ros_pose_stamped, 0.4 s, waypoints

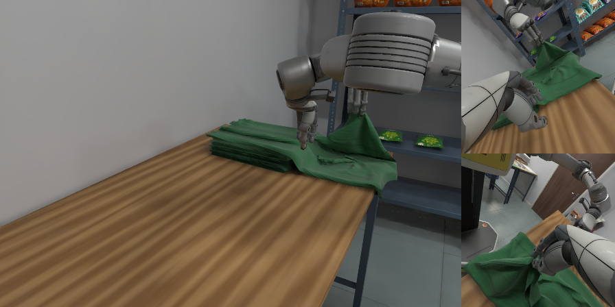R 543 -129 185, -1 3 -100, -32 95 4, 0, tips 18 48 133, 26 61 136, 6 55 134, -11 53 132. L 595 165 153, 2 -7 -100, -20 98 -7, 35, tips 14 -25 134, 25 -76 136, 7 -76 136, -11 -77 131. Base. Camera 234 1051 475, 53 -76 -36, -82 -57 0
right_pose: {position: {x: 0.5425, y: -0.1290, z: 0.1853}, orientation: {x: 0.160, y: -0.987, z: -0.017, w: 0.004}}
right_gripper: {position: 0.0000}
right_thumb: {thumb_x: 0.0182, thumb_y: 0.0478, thumb_z: 0.1327}
right_index: {index_x: 0.0262, index_y: 0.0607, index_z: 0.1360}
right_middle: {middle_x: 0.0062, middle_y: 0.0551, middle_z: 0.1338}
right_ring: {ring_x: -0.0109, ring_y: 0.0530, ring_z: 0.1316}
left_pose: {position: {x: 0.5954, y: 0.1648, z: 0.1535}, orientation: {x: -0.099, y: 0.994, z: -0.034, w: 0.004}}
left_gripper: {position: 0.0351}
left_thumb: {thumb_x: 0.0144, thumb_y: -0.0251, thumb_z: 0.1343}
left_index: {index_x: 0.0251, index_y: -0.0764, index_z: 0.1358}
left_middle: {middle_x: 0.0067, middle_y: -0.0764, middle_z: 0.1356}
left_ring: {ring_x: -0.0113, ring_y: -0.0771, ring_z: 0.1315}
base: {forward: 0.0000, left: 0.0000, turn_left: 0.000}

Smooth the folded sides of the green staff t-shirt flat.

right_pose: {position: {x: 0.5415, y: -0.1126, z: 0.1760}, orientation: {x: 0.160, y: -0.987, z: -0.017, w: 0.004}}
right_thumb: {thumb_x: 0.0192, thumb_y: 0.0594, thumb_z: 0.1279}
right_index: {index_x: 0.0233, index_y: 0.0502, index_z: 0.1316}
right_middle: {middle_x: 0.0062, middle_y: 0.0547, middle_z: 0.1332}
right_ring: {ring_x: -0.0109, ring_y: 0.0534, ring_z: 0.1316}
left_pose: {position: {x: 0.5955, y: 0.1648, z: 0.1534}, orientation: {x: -0.099, y: 0.994, z: -0.034, w: 0.004}}
left_gripper: {position: 0.0353}
left_thumb: {thumb_x: 0.0146, thumb_y: -0.0256, thumb_z: 0.1344}
left_middle: {middle_x: 0.0067, middle_y: -0.0765, middle_z: 0.1355}
left_ring: {ring_x: -0.0112, ring_y: -0.0769, ring_z: 0.1308}
